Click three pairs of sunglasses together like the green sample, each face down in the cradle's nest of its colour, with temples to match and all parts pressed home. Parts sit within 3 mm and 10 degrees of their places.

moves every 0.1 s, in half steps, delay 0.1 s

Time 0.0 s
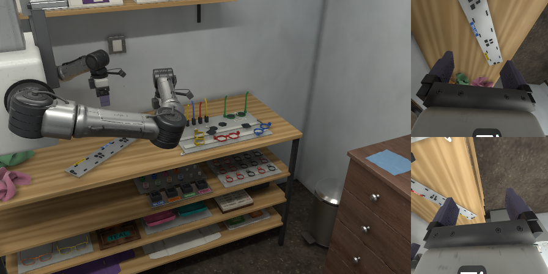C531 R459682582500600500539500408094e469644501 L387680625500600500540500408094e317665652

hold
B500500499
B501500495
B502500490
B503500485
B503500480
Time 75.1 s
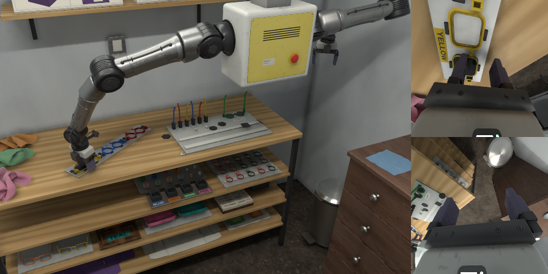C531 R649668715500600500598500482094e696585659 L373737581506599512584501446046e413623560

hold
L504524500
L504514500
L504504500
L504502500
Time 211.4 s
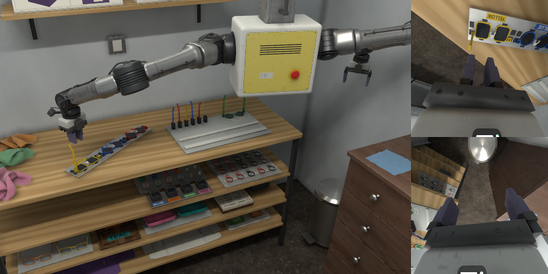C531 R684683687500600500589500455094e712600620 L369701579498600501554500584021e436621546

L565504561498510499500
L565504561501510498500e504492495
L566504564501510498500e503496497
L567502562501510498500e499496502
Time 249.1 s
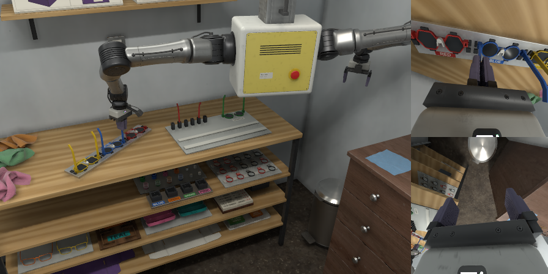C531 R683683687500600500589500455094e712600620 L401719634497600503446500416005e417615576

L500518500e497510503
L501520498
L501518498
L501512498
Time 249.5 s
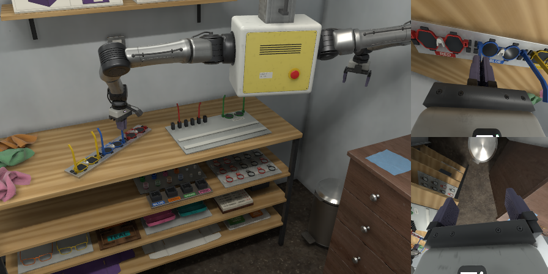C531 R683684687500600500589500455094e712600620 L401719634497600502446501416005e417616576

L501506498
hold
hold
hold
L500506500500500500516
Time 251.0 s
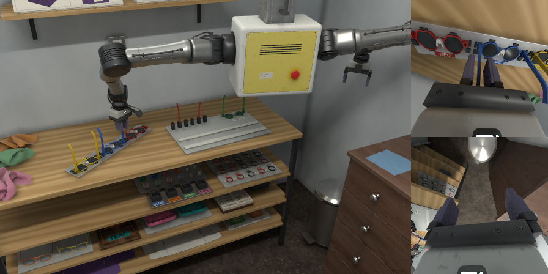C531 R684683687500600500589500455094e712600620 L401720634497600503446501416021e417616576

L500488500
L500472500
L501452498
L510442491500502500500
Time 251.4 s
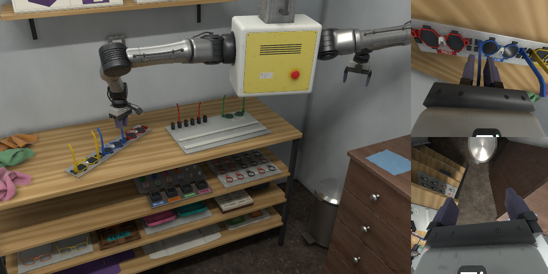C531 R684683687500600500589500455094e712600620 L401715634497600503446501416021e418615574

L525444482500504500500
L549458488498508499500e520488463
L573476503498514499500e511494479
L591490531498520499500e494502508
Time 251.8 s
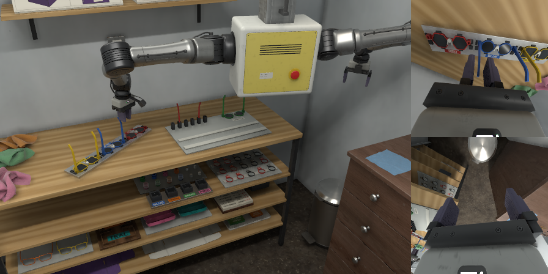C531 R684684687500600500589500455094e712600620 L409705631497600502442500418021e422612565

L599498558498524499500e475510548
L603502579498526499500e463526576
L602502586497528497500
L602502586497528497500
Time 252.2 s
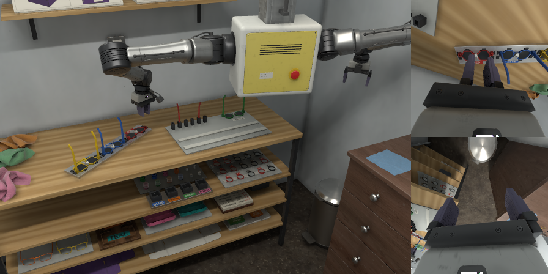C531 R684683687500600500589500455094e712600620 L429704644497600502429499430021e418614573

L603502584499528497500
L600502582499526497500
L596502576499524497500
L584502569498522499500
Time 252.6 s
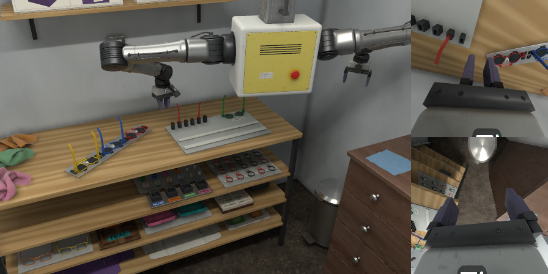C531 R684683687500600500589500455094e712600620 L451705662499600500416500445021e411620598

L569502556498518499500
L550502541501514498500
L531500524501508498500
L515500511500504500500
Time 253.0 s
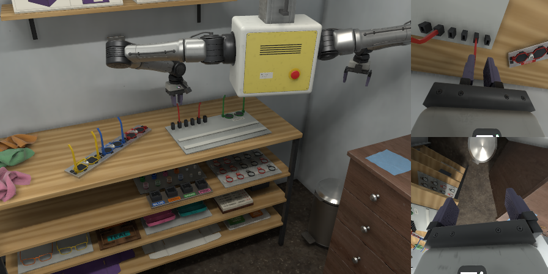C531 R684683687500600500589500455094e712600620 L464705673500600500410500456021e411626619

L505500504
hold
hold
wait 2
L498518499
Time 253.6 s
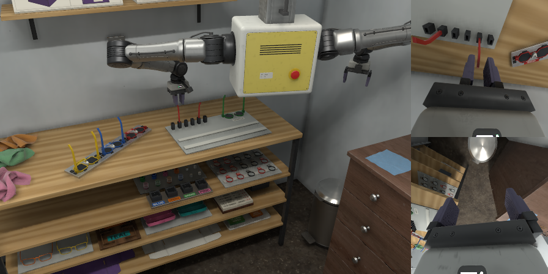C531 R684683687500600500589500455094e712600620 L465705674500600500410500457021e411626622

L498536499e503508514
L500556500e503512523
L500562500e506518527
L501558498
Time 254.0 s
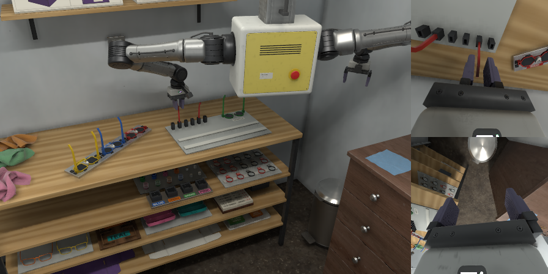C531 R684683687500600500589500455094e712600620 L465714674500600500410500457021e411628625

L501546498
L500524500
L499508502
hold
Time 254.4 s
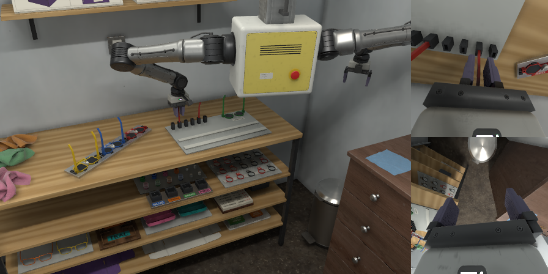C531 R684683687500600500589500455094e712600620 L465722673500600500410500457021e413631629

hold
L501500498500500500479
hold
hold
hold
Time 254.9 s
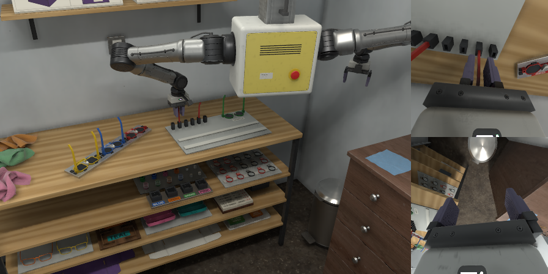C531 R684683687500600500589500455094e712600620 L465722673500600500410500457021e413632629

hold
hold
hold
hold
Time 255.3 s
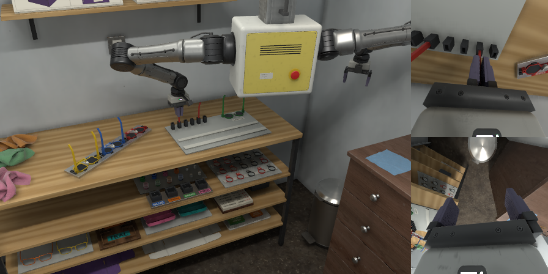C531 R684683687500600500589500455094e712600620 L465722673500600500410500457005e413632629

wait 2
L499492502
L499484502
L500470500
L500460500
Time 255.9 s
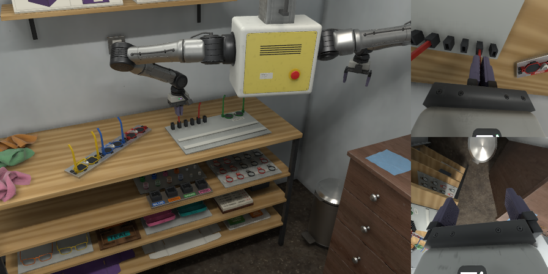C531 R684683687500600500589500455094e712600620 L465720673500600500410500457005e412631628

L496450498
L491448496500498500500
L471452485500492500500
L451462472500486500500
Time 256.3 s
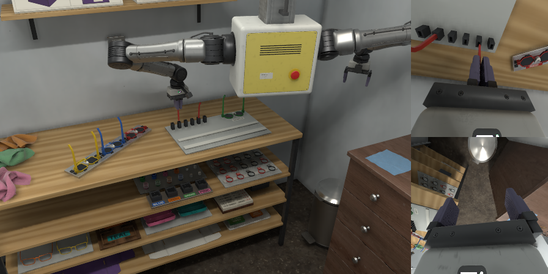C531 R684683687500600500589500455094e712600620 L464710673500600500410500456005e411627623

L426476459500480500500
L406488451502474501500
L394496443501470503500
L391498440501470503500
